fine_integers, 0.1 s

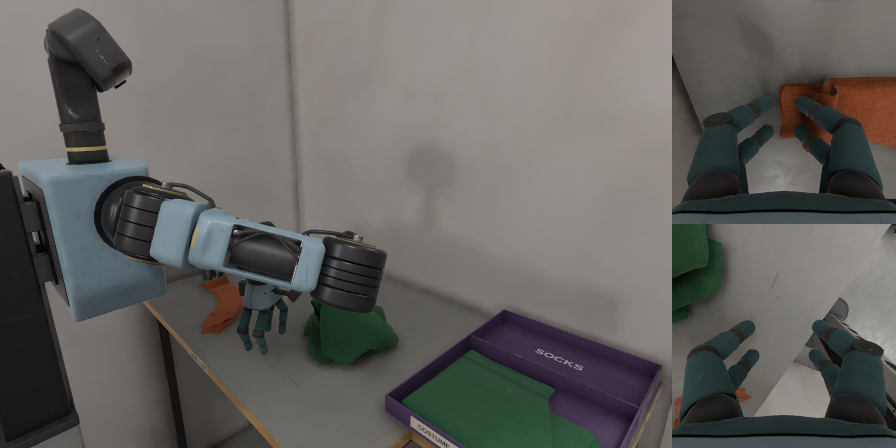R 289 -139 116, 0 0 -100, -91 -42 0, 59, tips 19 -38 131, 19 37 131, -19 37 131, -19 -37 131. L 454 460 24, 0 0 -100, 0 -100 0, 23, tips 18 20 131, 19 -19 131, -19 -19 131, -19 20 131. Base. Camera -105 -785 574, 66 70 -27, 72 -69 -3
28874,-13876,11577,-26430,16903,15,5869,1878,-3755,13105,1857,3734,13119,-1857,3739,13103,-1857,-3744,13110,45374,46048,2439,-31366,65,78,2277,1841,1965,13127,1857,-1932,13124,-1857,-1934,13116,-1857,1972,13106,0,0,0

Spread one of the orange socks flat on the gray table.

28863,-13888,11564,-26429,16901,19,5924,1877,-3740,13106,1857,3773,13120,-1857,3745,13105,-1857,-3713,13113,45343,45949,2255,-31361,65,51,2322,1843,1990,13134,1857,-1984,13137,-1857,-1985,13129,-1857,2025,13119,4,5,0
